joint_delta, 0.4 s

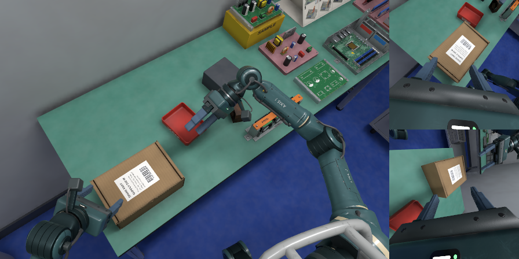R joints 69 37 -50 78 -63 82 -148, 528 -96 211, -9 84 -54, -5 53 84, 77. L joints 49 54 -24 114 -94 86 -10, 475 210 203, 37 -53 -76, -82 -57 0, 77. Torso joints 375. Base. Camera 224 169 970, 35 -30 -89, -52 -85 9

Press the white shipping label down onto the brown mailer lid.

done
